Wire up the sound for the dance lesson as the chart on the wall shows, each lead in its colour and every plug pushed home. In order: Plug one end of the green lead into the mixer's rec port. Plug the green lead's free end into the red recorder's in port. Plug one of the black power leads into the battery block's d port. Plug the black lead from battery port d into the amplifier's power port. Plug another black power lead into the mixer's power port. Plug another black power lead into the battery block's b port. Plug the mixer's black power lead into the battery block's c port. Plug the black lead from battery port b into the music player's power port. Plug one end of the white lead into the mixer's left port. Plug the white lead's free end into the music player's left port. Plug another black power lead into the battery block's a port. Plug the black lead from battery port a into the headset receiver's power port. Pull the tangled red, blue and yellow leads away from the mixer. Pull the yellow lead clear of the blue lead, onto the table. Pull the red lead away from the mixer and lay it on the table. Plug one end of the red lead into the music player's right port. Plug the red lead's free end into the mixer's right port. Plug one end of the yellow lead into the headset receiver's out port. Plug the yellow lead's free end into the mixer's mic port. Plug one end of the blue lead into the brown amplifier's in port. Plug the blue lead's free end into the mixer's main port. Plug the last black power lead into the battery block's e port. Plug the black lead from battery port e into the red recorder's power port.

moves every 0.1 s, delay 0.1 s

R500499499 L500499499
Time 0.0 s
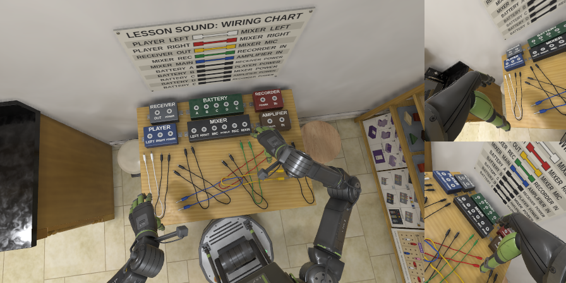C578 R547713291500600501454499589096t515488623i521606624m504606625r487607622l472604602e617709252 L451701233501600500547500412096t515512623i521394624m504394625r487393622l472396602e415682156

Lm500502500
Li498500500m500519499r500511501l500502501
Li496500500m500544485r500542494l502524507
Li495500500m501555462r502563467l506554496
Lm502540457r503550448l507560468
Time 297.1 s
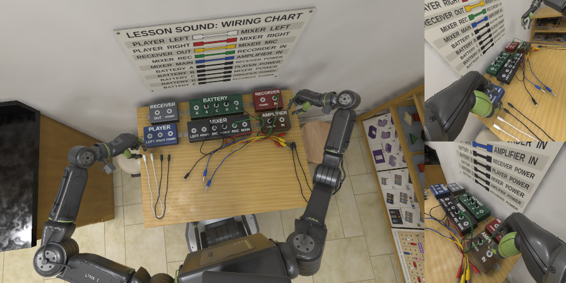C578 R590735335464589473440499580006t515532624i515562625m507544574r490540566l478539559e608720262 L429720287535592481447502415006t515468624i515438626m506457574r490460566l478461560e387681202

R528496491501496498500 L490496493497504500500
R515498495 L495498496498503500500
R504499497500499499500 L498500498
hold
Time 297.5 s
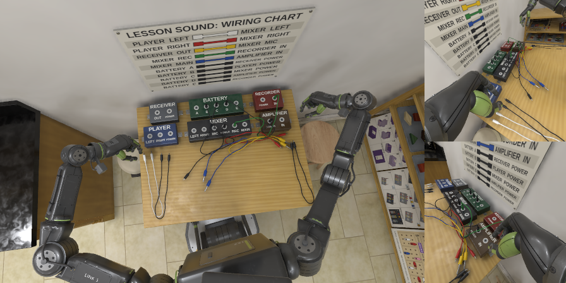C578 R600734332467590473436500577006t515532624i515562625m507544574r490540566l478539559e613715261 L426719285535591476443500418006t515468624i515438626m506457574r490460566l478461560e387680203

hold
R500499499
hold
L502500498501498501500
L506503497503494504500
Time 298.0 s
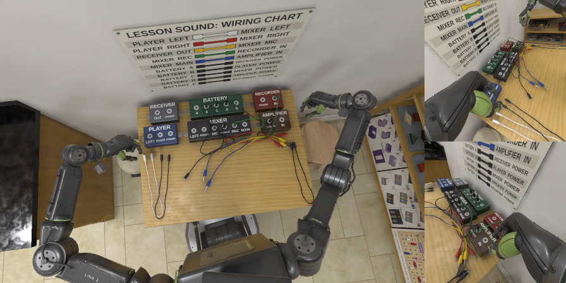C578 R600734332468591473435500576006t515532624i515562625m507544574r490540566l478539559e613714261 L426720285534591476443500418006t515468624i515438626m506457574r490460566l478461560e387680203

L511506495505490508500
L515509493506486511500
L519511493507483513500
L522513493507481515500
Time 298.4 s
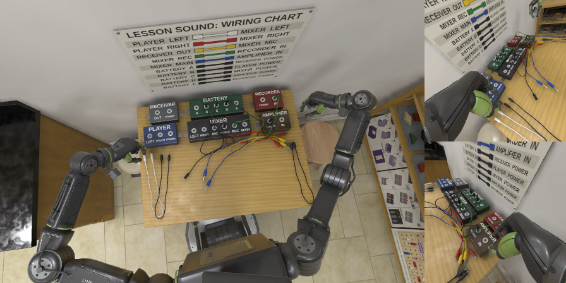C578 R600734332468591473435500576006t515532624i515562625m507544574r490540566l478539559e613714261 L430723284527595485455499411006t515468624i515438626m506457574r490460566l478461560e385679197

L524514492506481516500
L525515493506480518500
L525516494505478519500
L525516495503477519500
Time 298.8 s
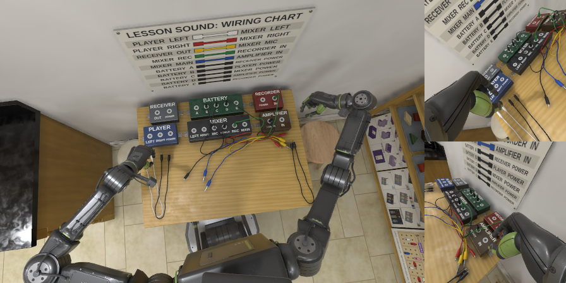C578 R600734332468591473435500576006t515532624i515562625m507544574r490540566l478539559e613714261 L440730281505600498482499402006t515468624i515438626m506457574r490460566l478461560e385675198

L525518496501477519500e533494563
L526519496500477520500
L525520496498477520500
L525522495496477520500
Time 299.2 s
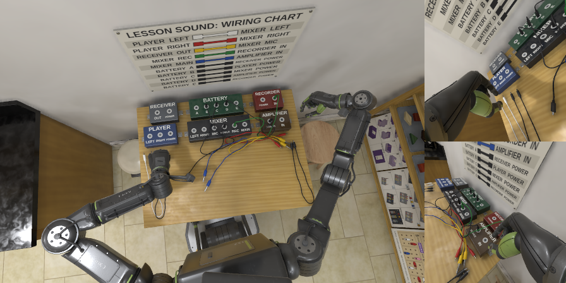C578 R600734332468591473435500576006t515532624i515562625m507544574r490540566l478539559e612714261 L450738279477597497516501401006t515468624i515438626m506457574r490460566l478461560e398673222

L525523495494477520500e570507556
L524524496492477519500e574508546
L524524496491478518500e573512535
L523527496490479517500e569521525
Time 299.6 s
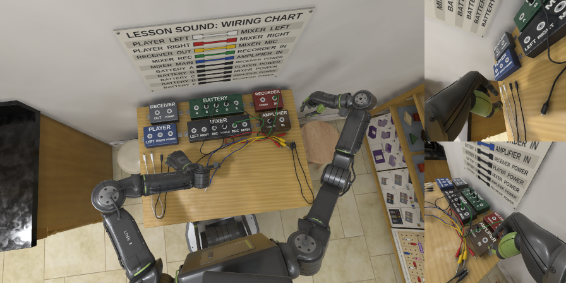C578 R600734332468591473435500576006t515532624i515562625m507544574r490540566l478539559e613715261 L460748278455586477548502412006t515468624i515438626m506457574r490460566l478461560e426676246

L521527497490480515500e560532515
L517527496490482512500e552534508
L513524497491486509500e546524503
L510521497494490506500e534519499
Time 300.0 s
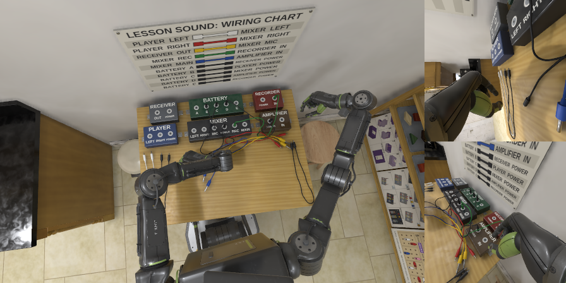C578 R600734332468591473435500576006t515532624i515562625m507544574r490540566l478539559e613715261 L470759275448569450572503431006t515468624i515438626m506457574r490460566l478461560e453688254

L507517498497494503500e524517498
L503515498498497501500
L501511499499498501500
L500505499
